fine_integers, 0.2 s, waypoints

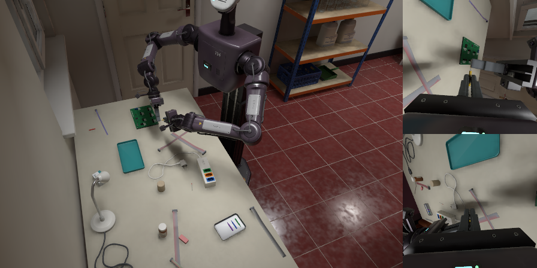R 402 -129 156, 23 52 -82, -33 -75 -57, 2. L 371 -101 156, -9 -84 -53, -12 -52 84, 5. Base. Camera 1019 870 1178, -49 -52 -70, -75 66 4
40203,-12946,15625,-24887,5262,-1583,192,37138,-10082,15608,21256,-1766,-256,530,0,0,0

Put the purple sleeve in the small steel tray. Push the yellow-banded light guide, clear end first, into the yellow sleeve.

39642,-12722,15646,-24884,5257,-1551,0,37156,-10082,15604,21262,-1762,-248,0,2,8,-4
